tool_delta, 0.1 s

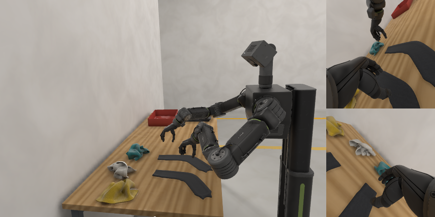R 2 542 1453, -9 100 0, -99 -9 9, 47, tips 13 10 105, 18 69 105, 4 69 105, -10 70 102, -23 71 92. L 110 543 1220, -8 99 7, 70 11 -70, 47, tips 13 -10 105, 18 -69 105, 3 -69 105, -11 -70 102, -23 -71 92. Base. Camera 676, -1 22 98, 100 6 0

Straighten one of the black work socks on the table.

R494512524503499505499t500501500i500500500m500500500r500499500l500500500 L544503521497502510499t500499500i500501500m500501500r500500500l500501500 B500500500
